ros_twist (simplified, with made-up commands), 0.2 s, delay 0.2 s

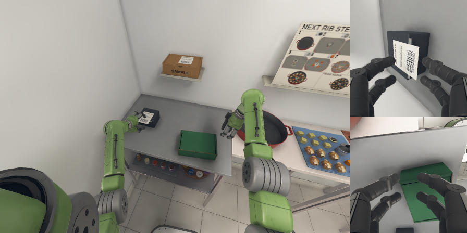R 619 -180 143, 4 18 -98, -98 18 -1, 27, tips 18 -21 147, 18 22 147, -18 21 147, -18 -21 147. L 643 329 109, 78 -10 -62, -62 8 -78, 43, tips 18 29 147, 18 -30 147, -18 -29 146, -18 29 147. Base. Camera 113 15 752, 68 12 -72, 18 -98 0

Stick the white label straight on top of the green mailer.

right_twist: {linear: {x: 0.000, y: 0.000, z: 0.000}, angular: {x: 0.00, y: 0.00, z: 0.00}}
right_gripper: {position: 0.033}
right_thumb: {thumb_x: 0.000, thumb_y: -0.027, thumb_z: 0.000}
right_index: {index_x: 0.000, index_y: 0.024, index_z: -0.002}
right_middle: {middle_x: 0.000, middle_y: 0.030, middle_z: 0.000}
right_ring: {ring_x: 0.000, ring_y: -0.032, ring_z: 0.000}
left_twist: {linear: {x: 0.002, y: -0.001, z: -0.022}, angular: {x: -0.03, y: -0.20, z: 0.00}}
left_gripper: {position: 0.036}
left_thumb: {thumb_x: -0.002, thumb_y: -0.022, thumb_z: 0.001}
left_index: {index_x: 0.000, index_y: 0.018, index_z: -0.002}
left_middle: {middle_x: 0.000, middle_y: 0.022, middle_z: 0.000}
left_ring: {ring_x: 0.000, ring_y: -0.023, ring_z: 0.002}
cmd_vel: {linear: {x: 0.000, y: 0.000}, angular: {z: 0.00}}
